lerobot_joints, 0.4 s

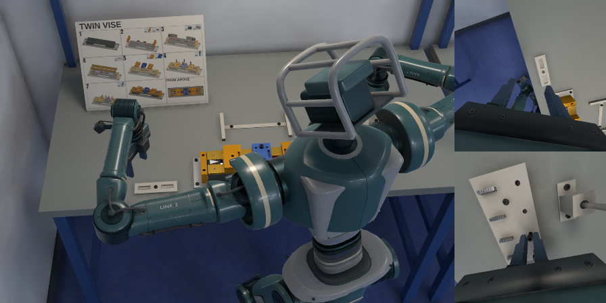R joints 74 80 -83 114 -96 83 -36, 378 -380 53, -1 0 -100, 94 -34 -1, 13. L joints 106 86 -94 113 -84 100 -111, 363 414 176, 0 0 -100, 66 -75 1, 61. Torso joints 402. Base. Camera -687 597 1409, 60 -26 -75, -41 -91 -1
{"right_j1.pos": 74.2, "right_j2.pos": 80.0, "right_j3.pos": -83.2, "right_j4.pos": 113.7, "right_j5.pos": -95.6, "right_j6.pos": 83.3, "right_j7.pos": -36.1, "right_grip.pos": 12, "left_j1.pos": 105.7, "left_j2.pos": 85.5, "left_j3.pos": -93.7, "left_j4.pos": 113.2, "left_j5.pos": -84.0, "left_j6.pos": 100.0, "left_j7.pos": -110.8, "left_grip.pos": 55, "t1.pos": 401.9, "forward.pos": 0.0, "left.pos": 0.0, "turn_left.pos": 0.0}

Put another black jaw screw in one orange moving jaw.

{"right_j1.pos": 74.6, "right_j2.pos": 80.0, "right_j3.pos": -82.9, "right_j4.pos": 113.7, "right_j5.pos": -95.3, "right_j6.pos": 83.8, "right_j7.pos": -36.2, "right_grip.pos": 0, "left_j1.pos": 105.7, "left_j2.pos": 85.5, "left_j3.pos": -93.7, "left_j4.pos": 113.2, "left_j5.pos": -84.0, "left_j6.pos": 100.0, "left_j7.pos": -110.8, "left_grip.pos": 55, "t1.pos": 401.9, "forward.pos": 0.1, "left.pos": 0.0, "turn_left.pos": 0.0}
